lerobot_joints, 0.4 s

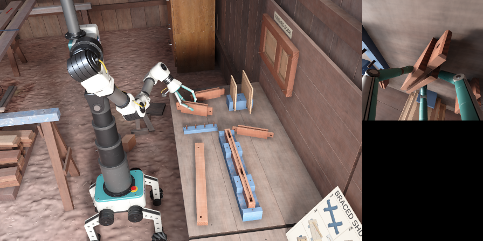R joints 23 -15 -75 70 -23 -97 7, 498 178 801, 61 -28 -74, 42 91 0, 16, tips 0 -29 199, 4 6 197, -5 6 196. Torso joints 442. Base. Camera 319 -1431 1972, 5 78 -62, 99 -10 -5
{"j1.pos": 23.3, "j2.pos": -15.4, "j3.pos": -75.2, "j4.pos": 70.0, "j5.pos": -23.5, "j6.pos": -96.9, "j7.pos": 7.0, "grip.pos": 9, "thumb_x.pos": 0.0, "thumb_y.pos": -28.6, "thumb_z.pos": 198.6, "index_x.pos": 3.9, "index_y.pos": 6.0, "index_z.pos": 196.6, "middle_x.pos": -5.4, "middle_y.pos": 5.9, "middle_z.pos": 195.8, "t1.pos": 441.6, "forward.pos": 0.0, "left.pos": 0.0, "turn_left.pos": 0.0}

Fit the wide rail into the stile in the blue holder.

{"j1.pos": 23.5, "j2.pos": -15.1, "j3.pos": -74.8, "j4.pos": 72.0, "j5.pos": -23.1, "j6.pos": -98.0, "j7.pos": 6.2, "grip.pos": 9, "thumb_x.pos": 0.0, "thumb_y.pos": 4.4, "thumb_z.pos": 187.6, "index_x.pos": -3.9, "index_y.pos": -20.3, "index_z.pos": 187.6, "middle_x.pos": -0.4, "middle_y.pos": -17.3, "middle_z.pos": 188.8, "t1.pos": 441.5, "forward.pos": 0.0, "left.pos": 0.0, "turn_left.pos": 0.0}
